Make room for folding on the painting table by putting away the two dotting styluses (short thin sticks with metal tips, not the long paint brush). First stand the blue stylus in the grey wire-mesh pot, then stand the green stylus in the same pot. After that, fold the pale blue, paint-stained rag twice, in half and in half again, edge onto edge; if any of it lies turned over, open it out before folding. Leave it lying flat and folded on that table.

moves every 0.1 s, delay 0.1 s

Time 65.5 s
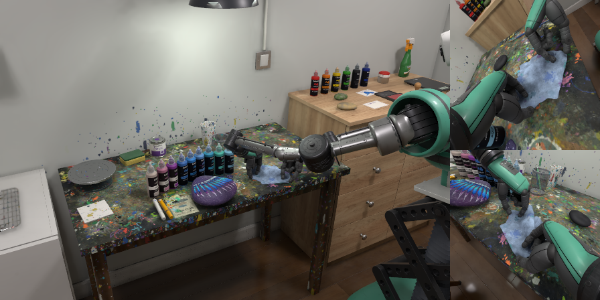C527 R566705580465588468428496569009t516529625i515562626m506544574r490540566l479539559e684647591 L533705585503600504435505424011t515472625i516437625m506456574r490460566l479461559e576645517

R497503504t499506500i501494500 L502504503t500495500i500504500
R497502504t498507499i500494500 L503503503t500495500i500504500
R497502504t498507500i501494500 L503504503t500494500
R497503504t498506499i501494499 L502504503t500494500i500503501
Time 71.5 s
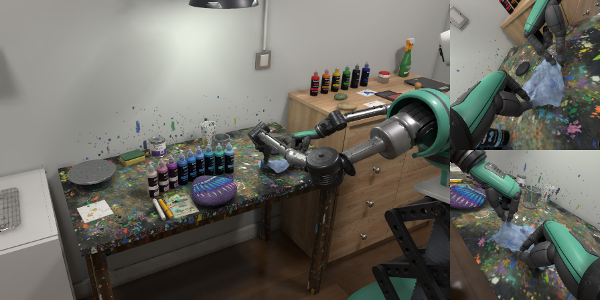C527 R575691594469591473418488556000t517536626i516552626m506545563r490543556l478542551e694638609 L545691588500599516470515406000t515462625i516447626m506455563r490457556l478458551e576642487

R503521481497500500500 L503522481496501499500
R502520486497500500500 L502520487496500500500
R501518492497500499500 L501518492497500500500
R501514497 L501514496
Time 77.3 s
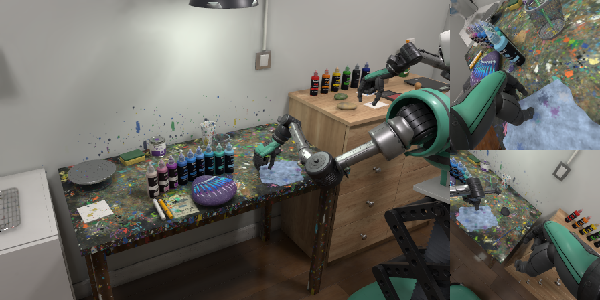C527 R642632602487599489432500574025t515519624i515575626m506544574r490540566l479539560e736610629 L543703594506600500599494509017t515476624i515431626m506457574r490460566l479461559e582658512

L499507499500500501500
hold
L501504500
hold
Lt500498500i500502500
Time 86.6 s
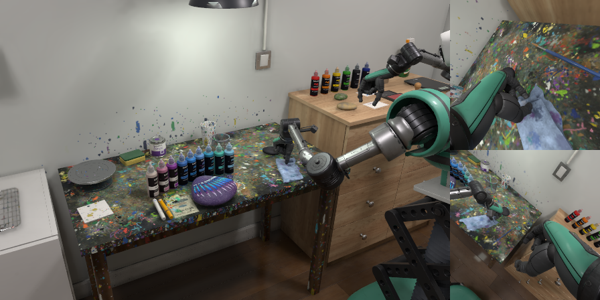C527 R642632602487599489432500574025t515519624i515575626m506544574r490540566l479539560e736610629 L569705614500599490507490401000t515465622i517444623m507456566r490459559l479460554e583659513

L500503496t504473488i505525488m500499498l500499498
L500503495i505526487m500499498r500499498
L500503494t504473487i506527486
L500504494t504472487i506528486
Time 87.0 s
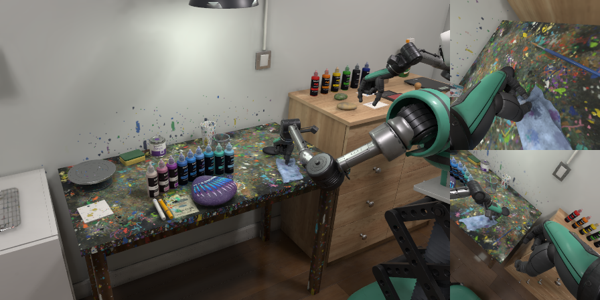C527 R642632602487599489432500574025t515519624i515575626m506544574r490540566l479539560e736610629 L569705613500600490507490401000t515462622i516444623m507455564r490458557l478459552e583659511

L500504495l500500499
L500504495t504471486i506528485
L500504495t504470486i506529485
Li506529484
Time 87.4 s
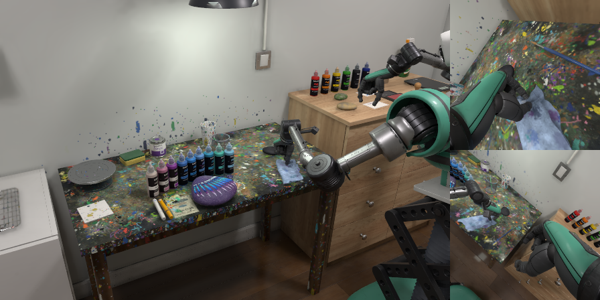C527 R642632602487599489432500574025t515519624i515575626m506544574r490540566l479539560e736610629 L569705612500600490507490401000t515463623i516445624m507455563r490458556l478458551e583659510

L500503497
Lt504469485i506530484
L500504498
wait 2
L500495494497500499500t504468484i506530483
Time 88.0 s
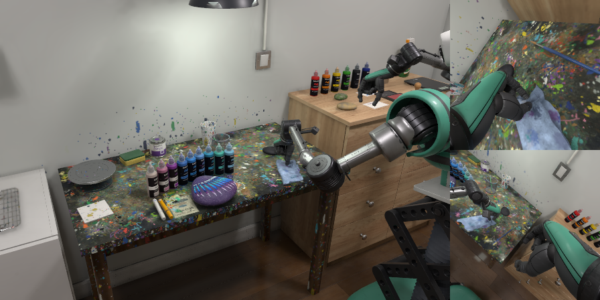C527 R642632602487599489432500574025t515519624i515575626m506544574r490540566l479539560e736610629 L569705611500600490507490401000t515463623i516445624m507455563r490457556l478459551e583659509

L500485488495500499500
L500476483494500500500i506530483
L501472478493500500500
L501476471492500499500
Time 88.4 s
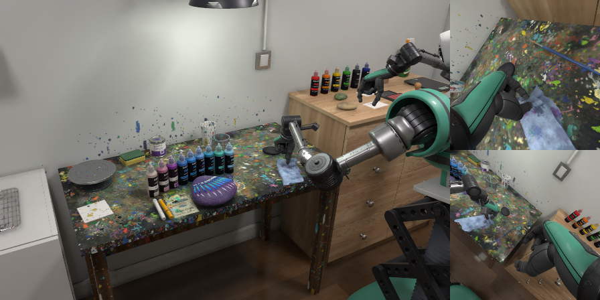C527 R642632602487599488432500574025t515519624i515575626m506544574r490540566l479539560e736610629 L569699606501599485507484401000t515463623i517445624m507455563r490457556l478459551e581656507

L500485467491500499500
L500500466491500499500
L500513468492500499500
L500519475493500499500
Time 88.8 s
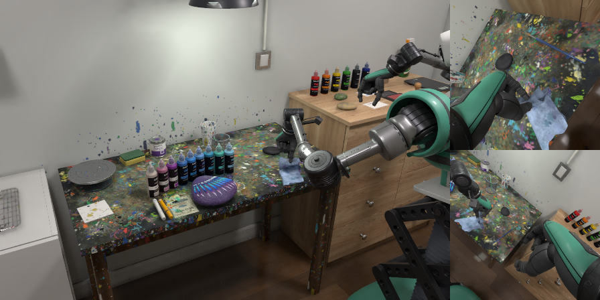C527 R642632602487599489432500574025t515519624i515575626m506544574r490540566l479539560e736610629 L570693592502596473507473404000t515463623i517446624m507455563r490457556l478459551e578651500

L500518484494500499500
L500512492
hold
hold
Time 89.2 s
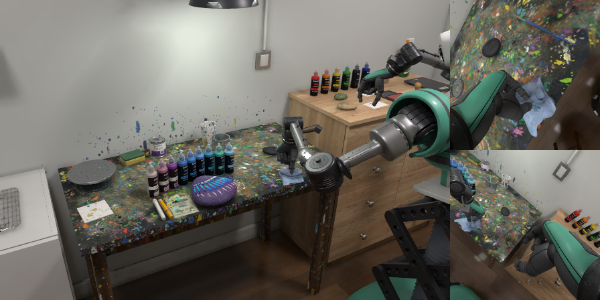C527 R642632602487599489432500574025t515519624i515575626m506544574r490540566l479539560e736610629 L570700584503594466507465406000t515463624i517446624m507455563r490457556l478459551e578650495

hold
L501499499t504470486i505526486m500501501l500500501
Lt502486495i502511495m500501505r500501502l501501503
L500499498t500504500i499493500m499501508r500502507l501502507
L500499498t500511501i498486501m499501509r500502509l501501504
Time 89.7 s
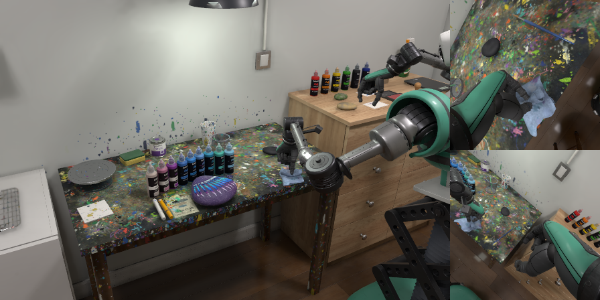C527 R642632602487599489432500574025t515519624i515575626m506544574r490540566l479539560e736610629 L570700584503594466507465406000t515464624i517446624m507456564r490458557l478459552e578650495

L500498498t500512500i498485501l500501502
L500497498t500510500i498487501l500500502
L501492497503500500500t500503500i499492500m500500502
L500486495506500500500m500500501
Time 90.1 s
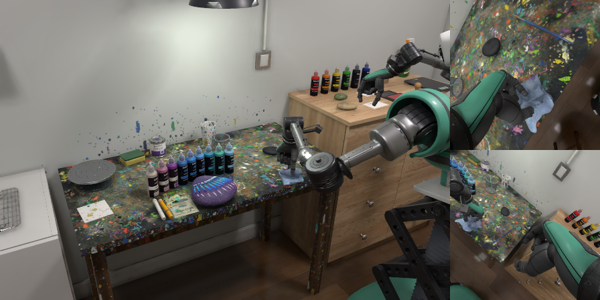C527 R642632602487599489432500574025t515519624i515575626m506544574r490540566l479539560e736610629 L570699583503594466507465406016t515475624i515431625m506457573r490460565l478461557e577649494

L497480494509500501500t500497500i500499500l500501502
L494477493511500501500t501489498i502510499m500500498r500500499l501500500
L491480492510500500500t502479494i503521495m500500497r500500497l501500498
L488486493508500500500t500502501i500502501m500500501r500500501l500500501
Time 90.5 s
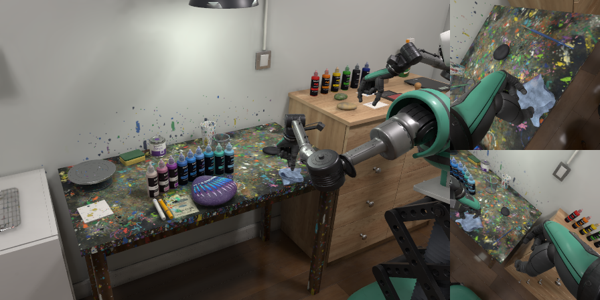C527 R642632602487599488432500574025t515519624i515575626m506544574r490540566l479539560e736610629 L568692582501597478507478403014t515472624i515429625m506457574r490460565l479461559e576642485

L492493496505500500500i499495502m500500502
L497498499t499513503l500500502
hold
hold
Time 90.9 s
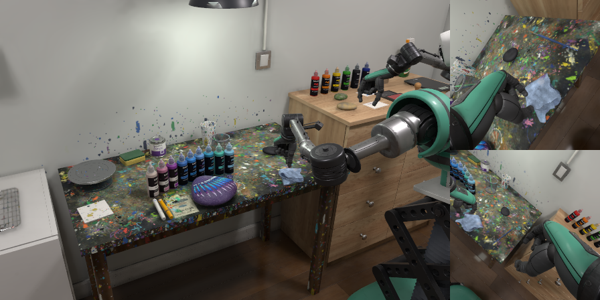C527 R642632602487599489432500574025t515519624i515575626m506544574r490540566l479539560e736610629 L565688580501599486507486401013t515473624i516433626m506457574r490460566l479461560e575635480

hold
hold
L498505506
L496512512
L496517513
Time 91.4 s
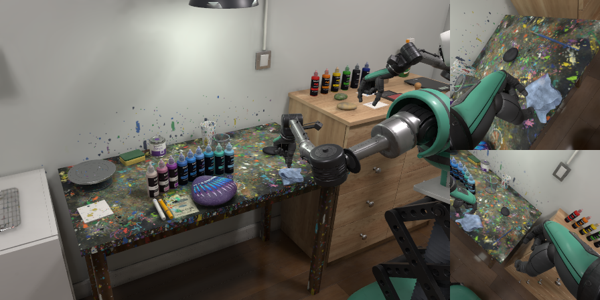C527 R642632602487599489432500574025t515519624i515575626m506544574r490540566l479539560e736610629 L565689581501599485507485401015t515475624i515432626m506457574r490460566l479461560e576637481

L497519509
L498520502
L500521496501500501500
L501520494
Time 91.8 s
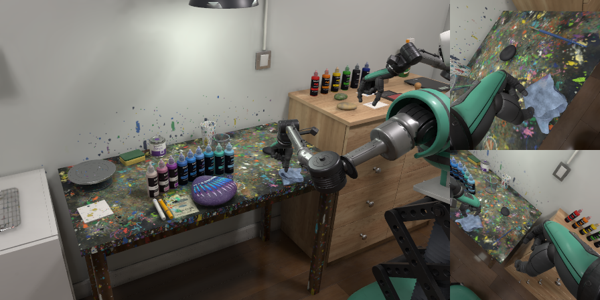C527 R642632602487599489432500574025t515519624i515575626m506544574r490540566l479539560e736610629 L563697585502599485507485401015t515475624i515432626m506457574r490460566l479461560e577644485

L500516495
L500509497
Li499499500
hold
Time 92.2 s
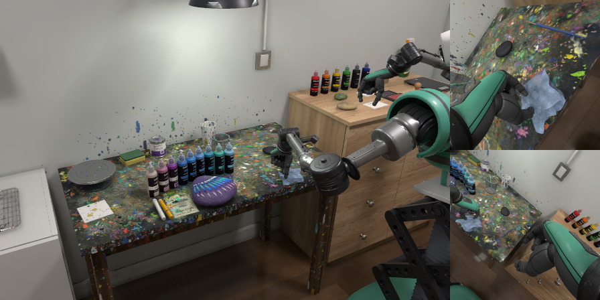C527 R643632602487599489432500574025t515519624i515575626m506544574r490540566l479539560e736610629 L563702583500599487507487401015t515475624i516433625m506457574r490460566l479461560e578645483

hold
L500497497t500506500i500492500
L499488497t500508500i500490500
L497478497t500508500i500491500
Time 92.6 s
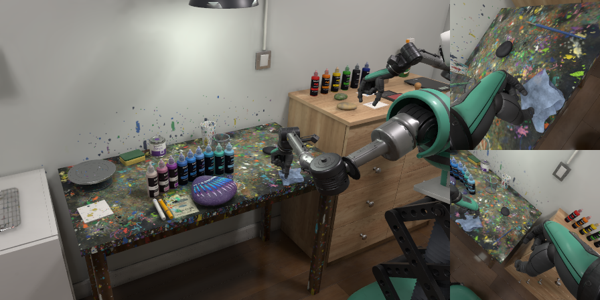C527 R642632602487599488432500574025t515519624i515575626m506544574r490540566l479539560e736610629 L563701583501599487507486401019t515477624i515429625m506457574r490460566l479461560e578644483

L495469496t500503500i499494500
L492463492t500499500i500501500
L487459488i500503500
L482458484
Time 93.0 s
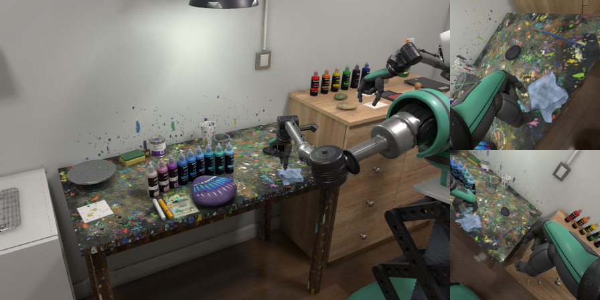C527 R642632602487599489432500574025t515519624i515575626m506544574r490540566l479539560e736610629 L560687580501599486507486401027t515481624i515423625m506457574r490460566l479461560e576637481

L480460483e499475489
L480462483e503498492
L480465482e504509494
L481469483e502506498
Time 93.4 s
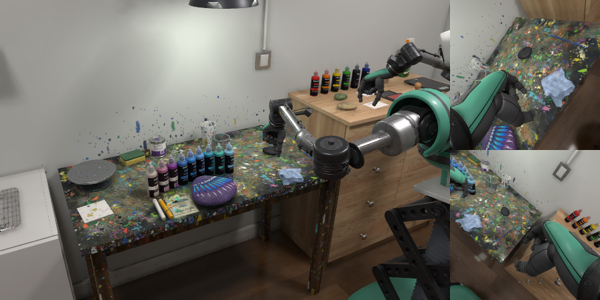C527 R642632602487599488432500574025t515519624i515575626m506544574r490540566l479539560e736610629 L552670573501599487507487401025t515481624i515425625m506457574r490460566l479461560e575627476

L485474487e500501500
Re502496500 L491485492e499498501
L497495497e499498502
Le500499500
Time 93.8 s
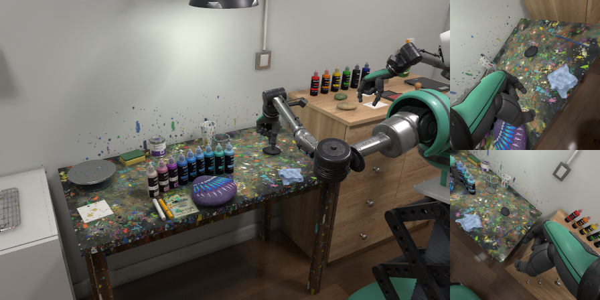C527 R642632602487599489432500574025t515519624i515575626m506544574r490540566l479539560e736610629 L547661568501599486507486401025t515481624i515425625m506457574r490460566l479461560e576629475

hold
hold
hold
hold
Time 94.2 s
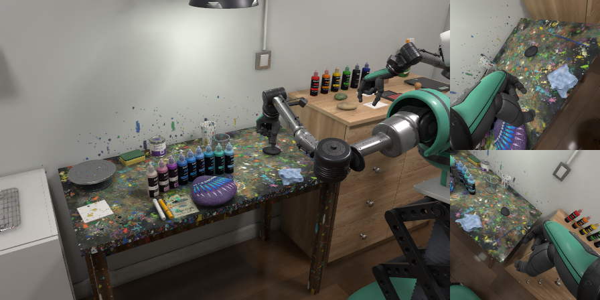C527 R642632602487599489432500574025t515519624i515575626m506544574r490540566l479539560e737609629 L547661568501599486507486401025t515481624i515425625m506457574r490460566l479461560e576629475

hold
hold
hold
hold
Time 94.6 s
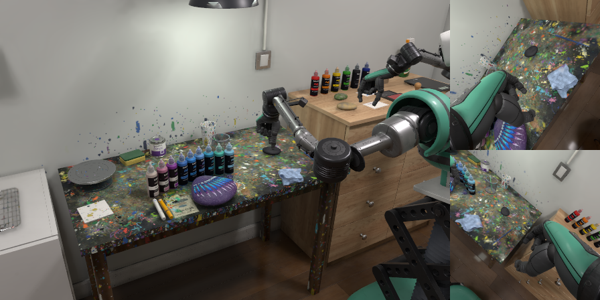C527 R642632602487599489432500574025t515519624i515575626m506544574r490540566l479539560e737609629 L547661568501599486507486401025t515481624i515425625m506457574r490460566l479461560e576629475

hold
hold
hold
hold
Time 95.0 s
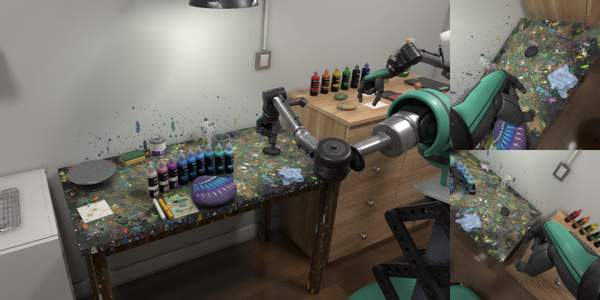C527 R642632602487599489432500574025t515519624i515575626m506544574r490540566l479539560e737609629 L547661568501599486507486401025t515481624i515425625m506457574r490460566l479461560e576629475

done
